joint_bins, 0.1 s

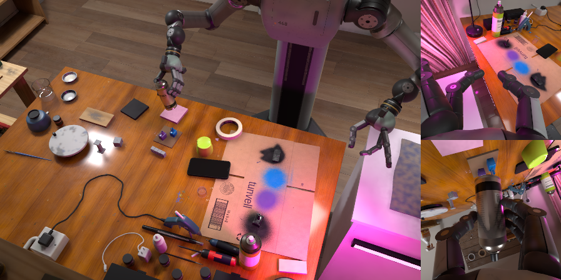R joints -28 31 51 134 -66 -19 -5, 453 -423 164, 85 15 -51, 0 96 29, 46, tips 0 -33 144, 23 26 147, 0 31 147, -23 29 147. L joints -13 50 31 134 -64 -17 168, 515 317 220, 79 -37 -50, -43 -90 -1, 24, tips 0 22 145, 23 -103 129, 0 -20 147, -23 -103 129. Torso joints 663. Camera 1323 185 1217, -54 -27 -80, -38 92 -5

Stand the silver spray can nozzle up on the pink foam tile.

122 124 130 127 129 133 102 63 128 128 128 128 128 128 128 128 128 128 128 128 128 128 128 128 128 128 128 50 128 128 128 128 128 128 128 128 128 128 128 128 128
